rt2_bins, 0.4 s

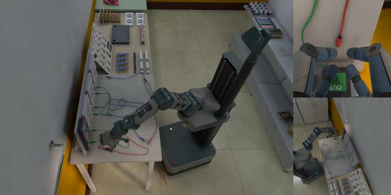R 750 114 877, 42 -16 -89, 84 44 32, 32, tips 0 -25 157, 25 0 157, 0 26 158, -26 0 158. Base. Camera 750 764 2189, -23 -57 -79, -94 33 4

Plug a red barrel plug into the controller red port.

0 135 120 97 117 99 96 204 128 128 128 128 128 128 128 128 128 128 128 128 128 128 128
